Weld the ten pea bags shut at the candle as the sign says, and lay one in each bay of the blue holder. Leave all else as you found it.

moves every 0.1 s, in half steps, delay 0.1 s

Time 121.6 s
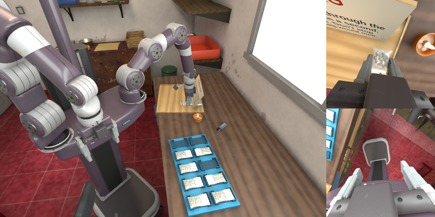C538 R450622348500600500432500427094e399521365 L539688495500600500502500400038e516566480

L577500437498490500500
L582500460500490500500
L572500478500492498500
L553500490
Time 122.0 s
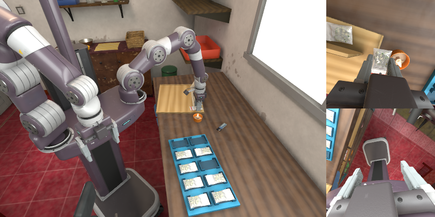C538 R450622348500600500432500427094e399521365 L554688484499600501509501400038e525568469

L532500496500498498500
L512500499
L502498500
hold
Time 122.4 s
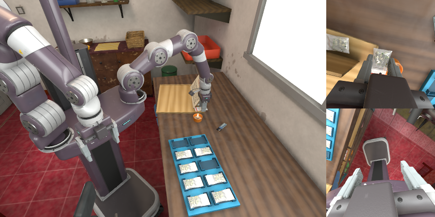C538 R450622348500600500432500427094e399521365 L560689483500600500510500401038e528571467

hold
hold
hold
L498498502
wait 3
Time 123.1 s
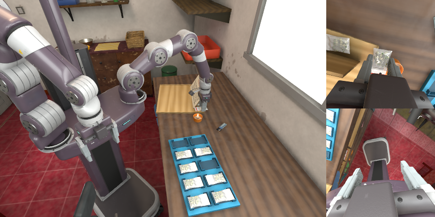C538 R450622348500600500432500427094e399521365 L560689484500600500510500401038e528571467

L498498482500498500500
L500498468
L502498466
L501498472498500500500
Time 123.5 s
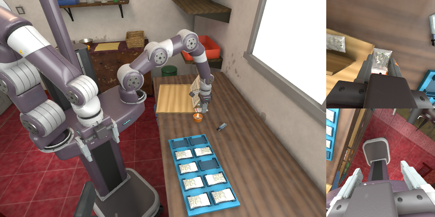C538 R450622348500600500432500427094e399521365 L560688480500600500511500401038e528571465

L501498474
L501498476
L501498476
L501498476
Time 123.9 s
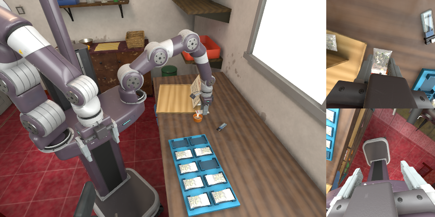C538 R450622348500600500432500427094e399521365 L561689474500600500511500401038e529570462

L501498476
L501498476
L501498476
L501498476
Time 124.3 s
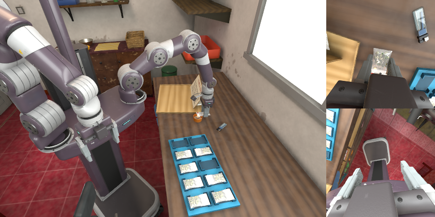C538 R450622348500600500432500427094e399521365 L561689469499600500511500401038e530570459

L501498476
L501496474
L500496468
L501494458
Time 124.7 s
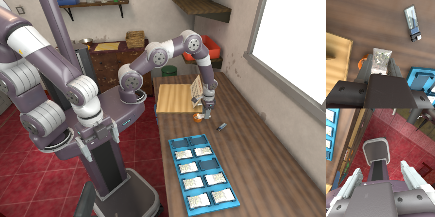C538 R450622348500600500432500427094e399521365 L562688464500600500511500401038e531569456

L501496439500498500500
L499496420
L497496404500498498500
L494496394498498498500
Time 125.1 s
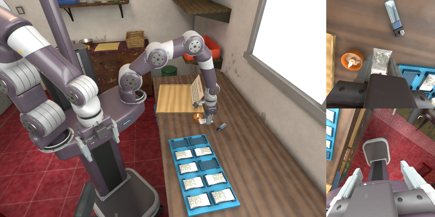C538 R450622348500600500432500427094e399521365 L562688450500600500512500401038e532568447

L491498392498498500500
L489498392498496500500
L488498393
L485498391498498500500
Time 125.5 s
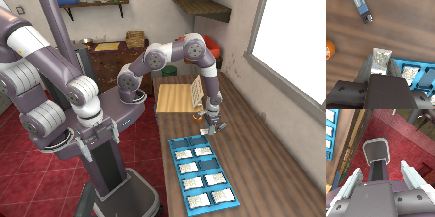C538 R450622348500600500432500427094e399521365 L561688428500600500515500401038e532567432

L485498389498498500500
L485498391498496500500
L483498391
L484498393498498500500
